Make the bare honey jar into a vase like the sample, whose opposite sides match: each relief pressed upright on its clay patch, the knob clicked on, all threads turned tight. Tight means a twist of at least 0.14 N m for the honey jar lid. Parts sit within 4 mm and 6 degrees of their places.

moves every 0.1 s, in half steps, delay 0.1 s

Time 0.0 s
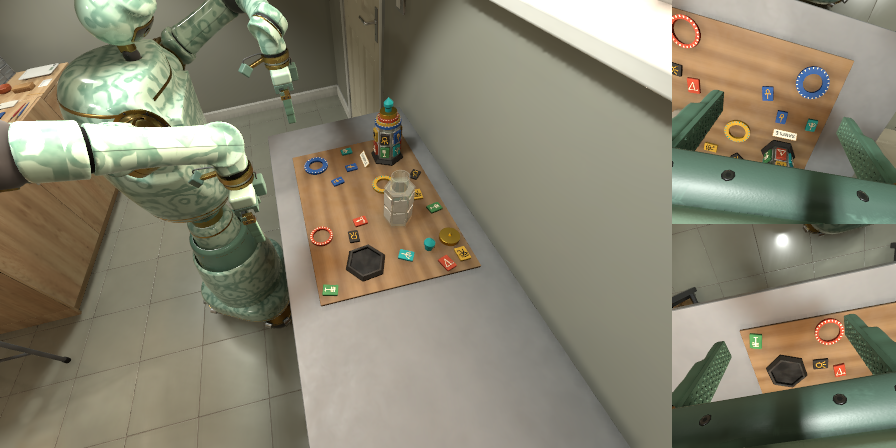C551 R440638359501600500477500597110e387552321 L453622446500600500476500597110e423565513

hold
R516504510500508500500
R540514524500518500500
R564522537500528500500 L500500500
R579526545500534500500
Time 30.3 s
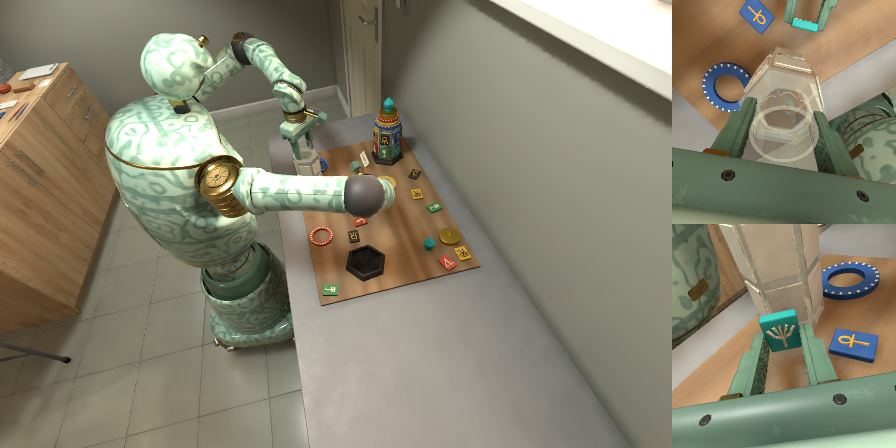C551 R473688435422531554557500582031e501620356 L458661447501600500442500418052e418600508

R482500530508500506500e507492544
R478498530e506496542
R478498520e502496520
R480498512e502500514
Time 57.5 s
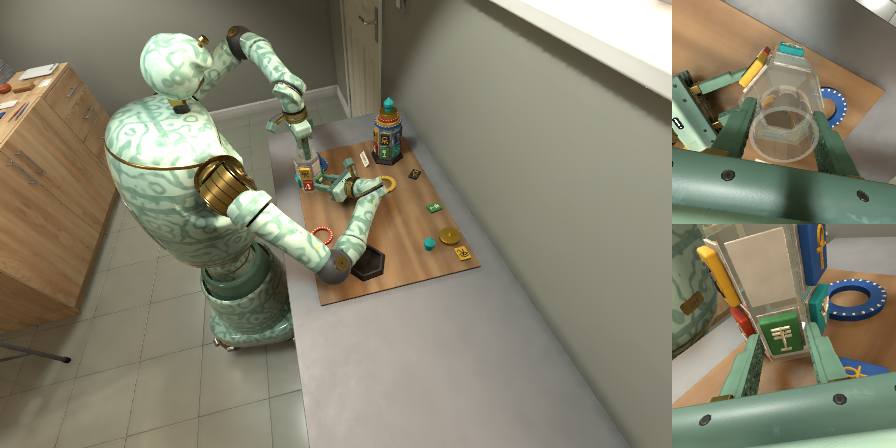C551 R467688441421526555557500582040e479673346 L457661446500600500458500591052e417595506

hold
hold
hold
R522502486
R550502469494502498500
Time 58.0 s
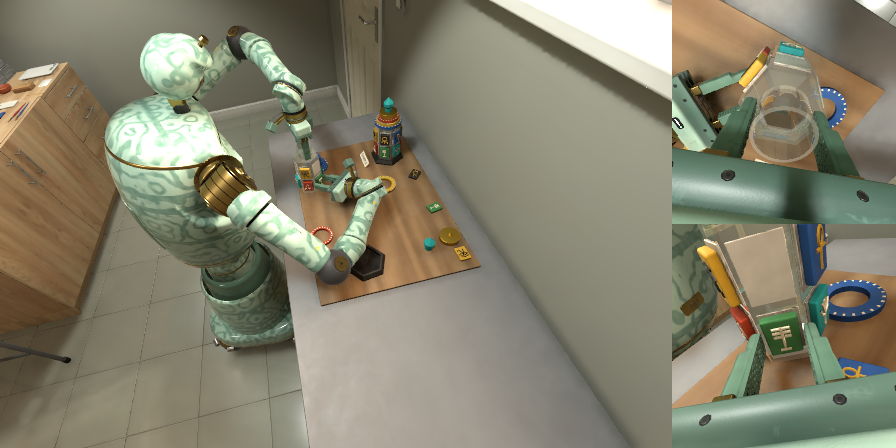C551 R467688441421525555557500582038e479674346 L457661446500600500458500591052e417595506

R572502465468510494500
R584502475438518491500
R606498493424526489500
R626490507422532487500
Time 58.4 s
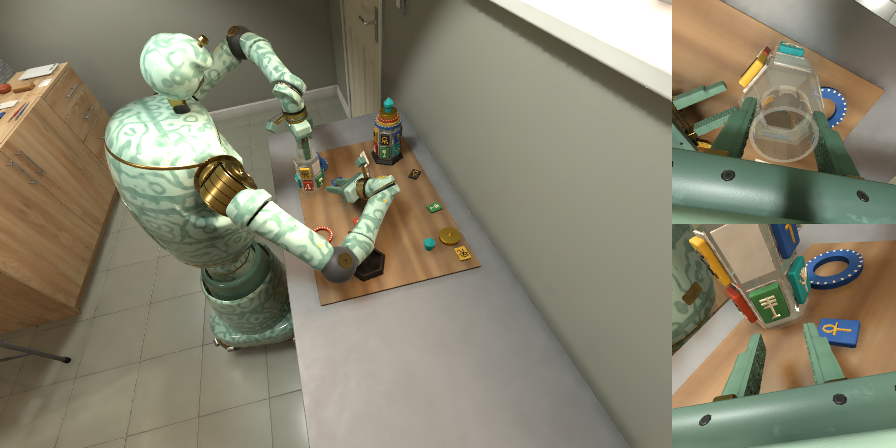C551 R478688436424535554561511579038e485666344 L458661446500600500458500591052e417595506

R634484516428536485500
R634482524434540483500
R634482530440542481500
R634484534444544477500
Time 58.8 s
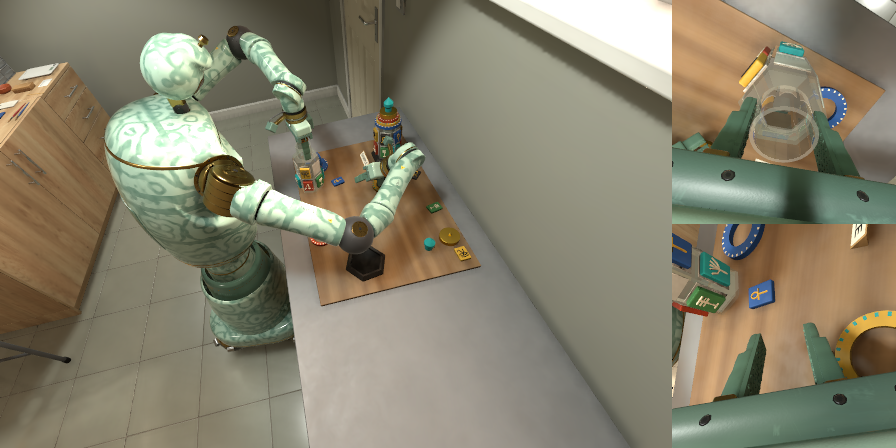C551 R507685438442571541580542542038e496652358 L458661446500600500458500591052e417595506

R636488536446548473500
R632492536448554471500
R608500531454552471500
R582508523462548470500
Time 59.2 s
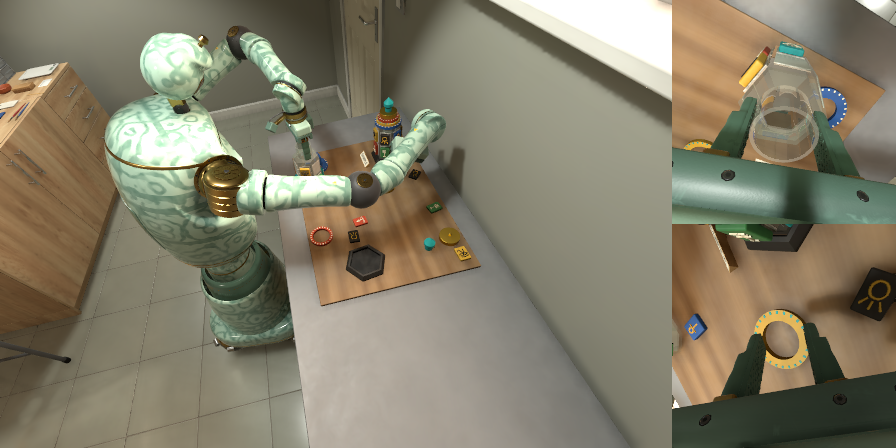C551 R534683446466591524593536495038e501636382 L458661446500600500458500591052e417595506

R570514519468544470500
R556518513472542470500
R538526508476540470500
R520524504484530478500
